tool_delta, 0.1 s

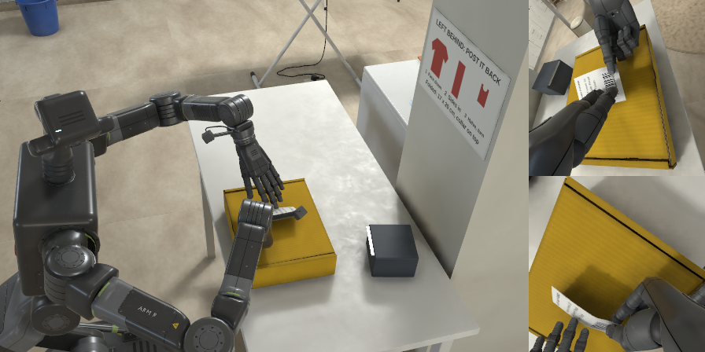R -6 1081 1058, -8 35 93, 12 93 -34, 0, tips 15 40 125, 17 50 125, 6 45 63, -10 43 56, -22 42 51. L -45 1085 1196, -13 98 16, -62 -21 75, 30, tips 56 -104 75, 27 -143 96, 4 -153 102, -18 -145 98, -40 -123 86. Base. Camera 1187, 0 66 75, 100 0 0

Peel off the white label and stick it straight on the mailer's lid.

R500500500t504517493i501492496m500500500r500500500l500500500 L500497503500500500499t500500500i500500500m500500500r500500500l500501500 B500500500
